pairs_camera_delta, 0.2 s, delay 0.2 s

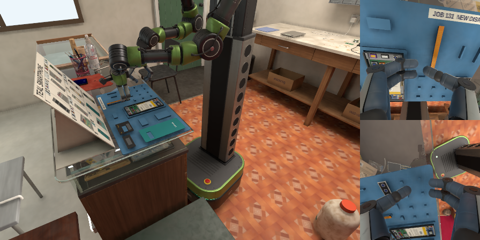R -210 -208 1090, 3 81 59, 92 -25 31, 31, tips 0 -25 130, 12 24 130, -12 23 131. L -263 -99 937, 0 78 63, -50 -55 67, 9, tips 0 14 128, 12 -12 129, -12 -12 129. Base. Camera 501, -3 -81 -59

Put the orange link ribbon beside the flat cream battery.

R: position x=+0 y=+0 z=+0 grip=+1 thumb thumb_x=+0 thumb_y=+0 thumb_z=+0 index index_x=+0 index_y=+0 index_z=+0 middle middle_x=+0 middle_y=+0 middle_z=+0 | L: position x=-36 y=+10 z=+27 rotation rx=+2.2 ry=-0.8 rz=+1.0 grip=+2 thumb thumb_x=+0 thumb_y=+0 thumb_z=+2 index index_x=+0 index_y=-1 index_z=+2 middle middle_x=+0 middle_y=-1 middle_z=+2 | base forward=+0 left=+0 turn_left=+0.0
